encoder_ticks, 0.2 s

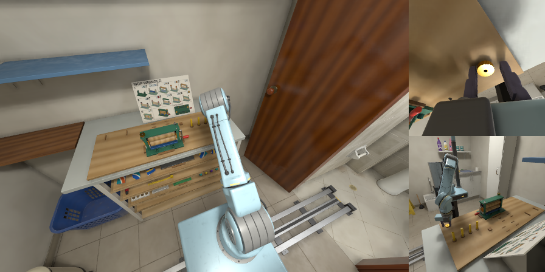R joints 3 56 -25 82 13 57 -22, 635 -177 884, -1 0 -100, -49 -87 0, 38. Torso joints 556. Base. Camera 15 156 1545, 65 -25 -72, -35 -94 0
2078,2686,1761,2979,2191,2699,1792,38,556,0,0,2048

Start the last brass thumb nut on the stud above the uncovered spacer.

2078,2688,1762,2982,2195,2692,1793,38,556,0,0,2048
